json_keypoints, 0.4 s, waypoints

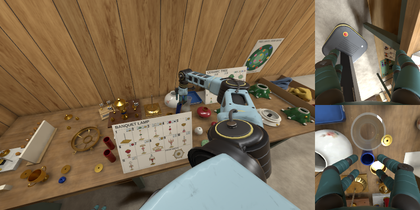R 440 -587 906, -1 0 -100, -83 56 1, 38, tips 18 -27 132, 19 27 131, -19 27 131, -19 -27 131. L 240 171 793, 11 -37 -92, 67 -65 34, 112, tips 19 66 131, 19 -66 131, -19 -66 131, -19 66 131. Base. Head -42 45. Camera 112 -56 1458, 53 -47 -71, -67 -74 0
{"right": {"points": [440.4, -586.9, 1026.4, 463.8, -602.9, 906.2, 415.7, -570.4, 906.6], "thumb": [18.5, -26.9, 131.6], "index": [18.6, 27.3, 131.5], "middle": [-18.6, 26.7, 131.0], "ring": [-18.6, -26.9, 130.9]}, "left": {"points": [226.6, 215.6, 903.4, 284.0, 127.7, 815.6, 195.3, 213.8, 770.1], "thumb": [18.6, 66.1, 131.1], "index": [18.6, -66.1, 131.0], "middle": [-18.6, -66.1, 131.0], "ring": [-18.6, 66.1, 131.0]}, "base": [0.0, 0.0, 0.000], "head": [-0.731, 0.784]}

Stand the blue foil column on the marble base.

{"right": {"points": [439.0, -586.6, 976.1, 463.5, -603.6, 856.2, 414.6, -570.5, 856.0], "thumb": [18.5, -26.8, 131.6], "index": [18.6, 27.8, 131.5], "middle": [-18.6, 26.6, 131.1], "ring": [-18.6, -27.2, 131.0]}, "left": {"points": [226.4, 215.7, 903.3, 283.9, 127.7, 815.6, 195.2, 213.8, 770.1]}}
